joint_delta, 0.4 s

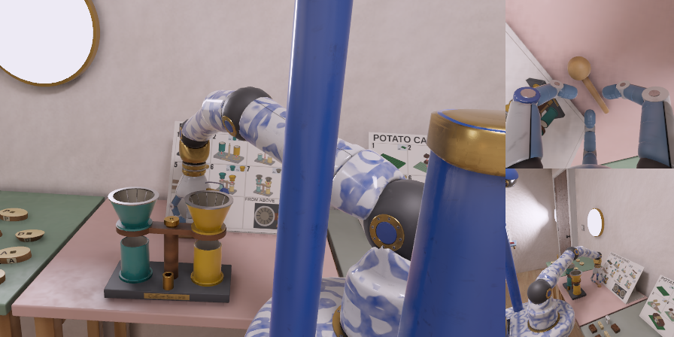R joints -45 70 -27 50 28 65 -99, 579 356 29, -1 0 -100, -53 85 1, 40, tips 0 -28 133, 25 14 132, -24 14 133. Torso joints 541. Base. Camera -491 204 537, 95 1 -30, 2 -100 5

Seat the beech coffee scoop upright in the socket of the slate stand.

R502506501491500502502495t500502499i498499499m502498499 B500500500
